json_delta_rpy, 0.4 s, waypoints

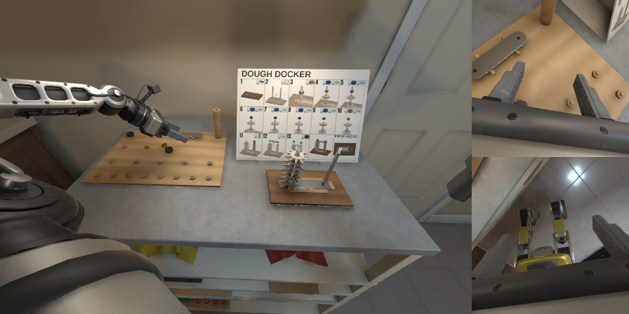R 319 -121 288, 0 0 -100, 0 -100 0, 110. L 417 495 91, 66 -27 -71, -38 -93 0, 69. Base. Head 35 40. Camera 109 49 413, 63 44 -64, 57 -82 0

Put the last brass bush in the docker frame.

{"right": {"position": {"x": 0.1, "y": 0.0, "z": -0.1}}, "left": {"position": {"x": -17.4, "y": 94.8, "z": -34.7}, "rotation": {"roll": 0.1, "pitch": 0.2, "yaw": 1.3}}}
